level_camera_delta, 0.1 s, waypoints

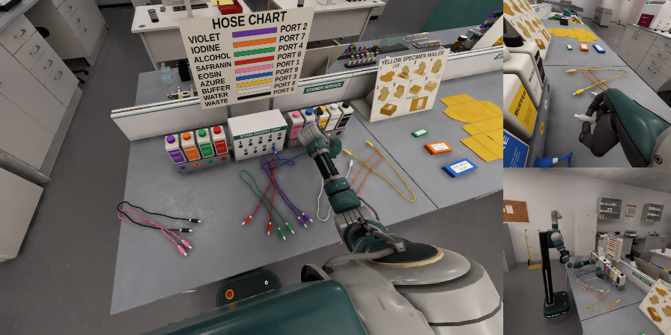R 330 622 518, 11 89 45, 97 0 -24, 2, tips 17 34 106, 19 58 107, 6 45 63, -10 43 56, -22 42 50. Base. Head -15 56. Camera 1512, 0 83 56, 100 0 0

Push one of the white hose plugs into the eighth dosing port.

R433495485501484497498t501511495i502489494m500500501r500500500l500500500 B499500500 E499500
